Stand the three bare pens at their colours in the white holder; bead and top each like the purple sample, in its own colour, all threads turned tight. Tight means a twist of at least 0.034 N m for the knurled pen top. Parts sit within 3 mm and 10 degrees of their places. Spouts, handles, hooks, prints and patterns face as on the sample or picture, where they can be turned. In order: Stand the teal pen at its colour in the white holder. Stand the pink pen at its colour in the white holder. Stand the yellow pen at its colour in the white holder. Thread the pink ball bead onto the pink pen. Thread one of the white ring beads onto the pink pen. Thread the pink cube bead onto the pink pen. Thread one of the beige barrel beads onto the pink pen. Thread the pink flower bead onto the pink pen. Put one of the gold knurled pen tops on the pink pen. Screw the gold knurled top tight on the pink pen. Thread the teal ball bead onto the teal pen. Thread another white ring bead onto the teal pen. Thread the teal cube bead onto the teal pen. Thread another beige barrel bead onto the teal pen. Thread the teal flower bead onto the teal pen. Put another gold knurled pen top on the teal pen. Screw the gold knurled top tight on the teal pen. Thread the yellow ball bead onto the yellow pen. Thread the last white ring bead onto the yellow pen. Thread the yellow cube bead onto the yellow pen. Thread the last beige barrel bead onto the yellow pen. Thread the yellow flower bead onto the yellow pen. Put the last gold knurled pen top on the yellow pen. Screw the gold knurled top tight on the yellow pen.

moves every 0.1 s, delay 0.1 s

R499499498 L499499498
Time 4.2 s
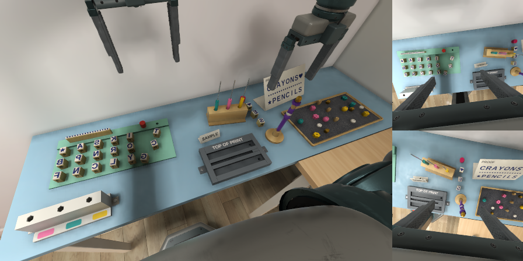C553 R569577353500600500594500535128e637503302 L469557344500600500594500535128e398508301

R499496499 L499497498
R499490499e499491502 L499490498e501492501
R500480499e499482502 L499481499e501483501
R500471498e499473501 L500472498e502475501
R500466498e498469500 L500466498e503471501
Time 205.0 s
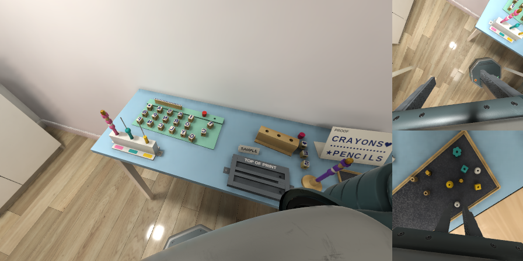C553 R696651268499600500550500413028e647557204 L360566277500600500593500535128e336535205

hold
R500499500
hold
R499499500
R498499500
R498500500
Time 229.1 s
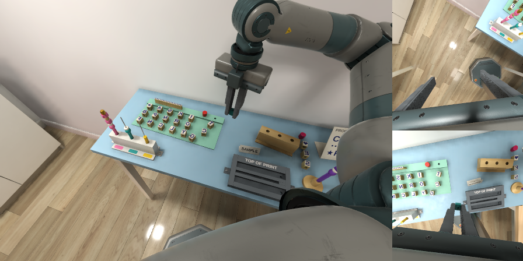C553 R520598340501600499584499445016e601549352 L360566277500600500593500535128e336535204

R412499508501489501500e410489532
R412500508501490501500e413484524
R412500509501490501500e415484517
R412498509501490502500e416489511
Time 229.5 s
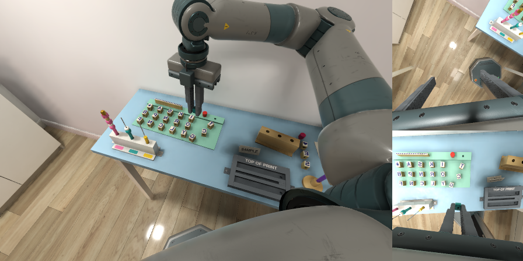C553 R491598343501600499590499455016e572544361 L360566277500600500593500535128e337535204

R412499509500489502500e415493505
R413500509500489502500e417499500
R413500509501489501500
R414499508501490501500
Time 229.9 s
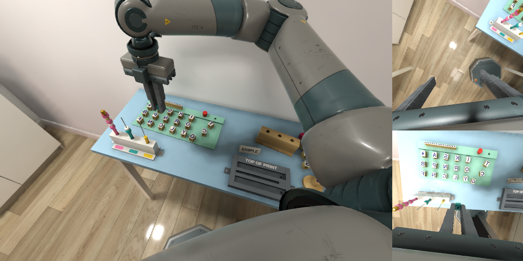C553 R461598345501600499594499467016e544542362 L360566277500600500593500535128e337535204

R419501503501491501500
R429503498501492502500
R447506496501493502500
R465508496501495502500
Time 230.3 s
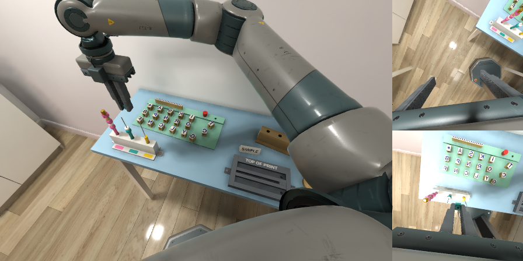C553 R437599345501600500597499476016e520542357 L361566277500600500593500536128e337535204

R482507499
hold
hold
hold
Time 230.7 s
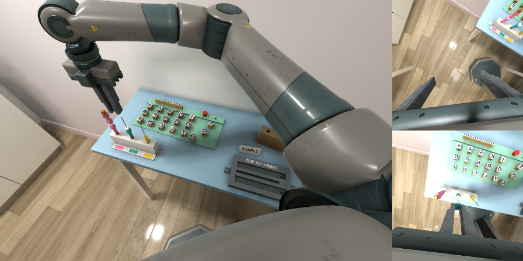C553 R432601345500600500598500478016e516543355 L361566277500600500594500535128e337535204

hold
hold
hold
R502499499
R503499499
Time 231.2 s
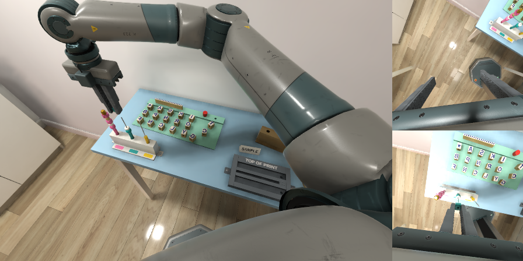C553 R432601345500600500598500478016e516543355 L361566277500600500593500535128e337535204

hold
R503499499
hold
hold
hold
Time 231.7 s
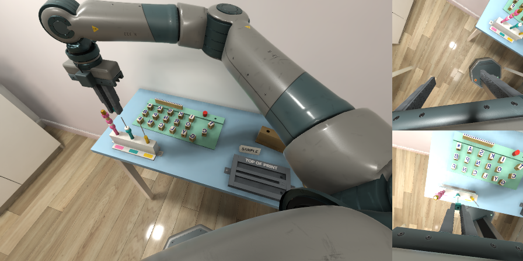C553 R432601345500600500598500478016e516543355 L361566277500600500594500535128e337535204

R502507499
R502516499
R502521499
R502519499
R502515499
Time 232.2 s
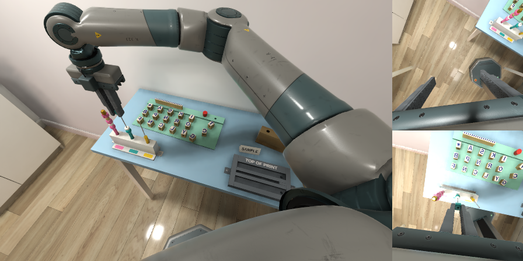C553 R432606345500600500598500478016e517546356 L361566277500600500593500535128e337535204

R502511499
hold
hold
hold
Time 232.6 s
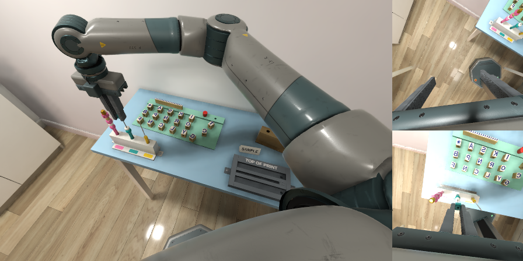C553 R432609345500600500598500478016e517548356 L361566277500600500593500535128e337535204

hold
R501509500
R501518500
R501528500
R501530499
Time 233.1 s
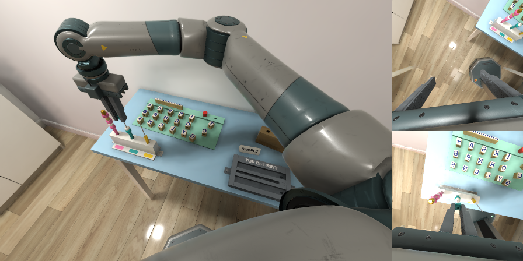C553 R432613345500600500598500478016e517551356 L361566277500600500593500535128e337535204

R502528500
R502522499
R502514499
hold
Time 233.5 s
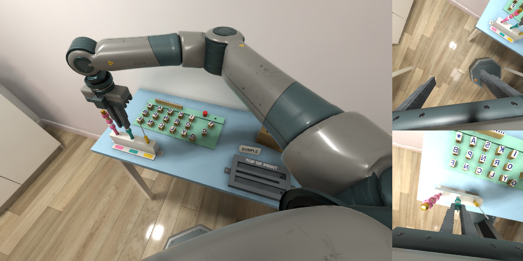C553 R432622345500600500598500478016e517556356 L361566277500600500593500535128e337535204

hold
hold
hold
hold
R501500500500500500511
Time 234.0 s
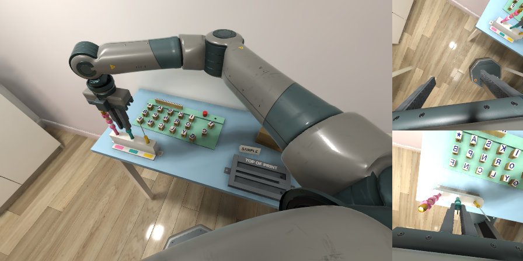C553 R432623345500600500598500478016e517556356 L361566277500600500593500535128e337535204

hold
hold
hold
R502493499
R502483499
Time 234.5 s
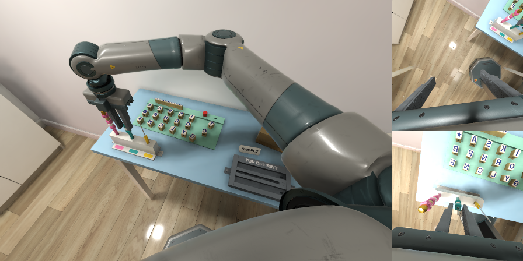C553 R432623345500600500598500478027e517556356 L361566277500600500593500535128e337535204

R502467499
R502450499
R514443500
R536446501
